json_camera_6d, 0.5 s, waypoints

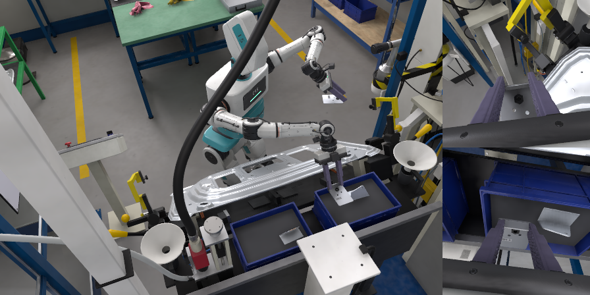R 496 160 1557, 24 93 29, 95 -29 15, 43. L 629 -266 1844, 78 48 41, -10 74 -67, 43. Base. Camera 1492, -10 -68 -73
{"right": {"position": [0.496, 0.160, 1.557], "rotation": [-0.221, -0.241, 0.945, 0.945, -0.291, 0.147], "gripper": 0.043}, "left": {"position": [0.629, -0.266, 1.844], "rotation": [0.618, -0.482, -0.621, -0.100, 0.735, -0.671], "gripper": 0.043}, "base": [0.000, 0.000, 0.000]}

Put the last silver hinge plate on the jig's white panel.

{"right": {"position": [0.317, 0.064, 1.587], "rotation": [-0.221, -0.245, 0.944, 0.946, -0.291, 0.146], "gripper": 0.033}, "left": {"position": [0.629, -0.266, 1.844], "rotation": [0.618, -0.483, -0.621, -0.100, 0.735, -0.671], "gripper": 0.033}, "base": [0.000, 0.000, 0.000]}
